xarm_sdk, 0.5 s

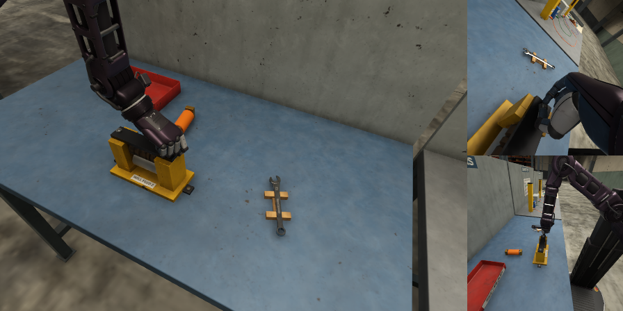R 6 -504 122, 0 -1 -100, -99 -16 0, 3, tips 14 28 89, 15 49 92, 6 37 53, -8 35 47, -18 35 43. Base. Camera -326 -208 573, 34 -60 -72, -84 -54 5
arm.set_servo_cartesian([6.2, -503.6, 122.1, -180.0, -0.3, -80.6])
arm.set_gripper_position(35)
arm.move_thumb(14.2, 27.5, 89.5)
arm.move_index(15.3, 49.4, 92.4)
arm.move_middle(5.5, 37.5, 52.6)
arm.move_ring(-8.1, 35.2, 47.2)
arm.move_little(-18.3, 35.0, 43.2)
base.move(0.0, 0.0, 0.0)

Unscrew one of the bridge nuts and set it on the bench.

arm.set_servo_cartesian([8.9, -503.4, 121.4, -179.6, -0.2, -132.1])
arm.set_gripper_position(81)
arm.move_thumb(14.2, 24.4, 89.7)
arm.move_index(14.8, 53.6, 91.3)
arm.move_middle(5.5, 37.0, 53.2)
arm.move_ring(-8.1, 35.2, 48.2)
arm.move_little(-17.8, 34.2, 43.7)
